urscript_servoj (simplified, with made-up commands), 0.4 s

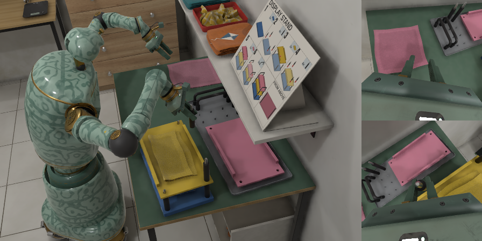R joints 147 59 -103 123 -136 107 -134, 573 -289 239, 59 -18 -79, -31 -95 -1, 21. L joints 119 70 -82 127 100 -79 59, 575 242 187, 61 -28 -75, -42 -91 -1, 36. Torso joints 124. Base. Camera 347 -1391 1237, 12 73 -67, 97 -22 -7
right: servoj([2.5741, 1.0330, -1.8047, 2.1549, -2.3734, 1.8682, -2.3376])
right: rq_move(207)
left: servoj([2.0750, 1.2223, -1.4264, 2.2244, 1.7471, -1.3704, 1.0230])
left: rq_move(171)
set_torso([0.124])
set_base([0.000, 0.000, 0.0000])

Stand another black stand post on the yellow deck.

right: servoj([2.6948, 1.2620, -1.8599, 2.2552, -2.4347, 2.0086, -2.4587])
right: rq_move(255)
left: servoj([2.0754, 1.2219, -1.4268, 2.2245, 1.7468, -1.3718, 1.0244])
set_base([0.000, 0.000, -0.0003])
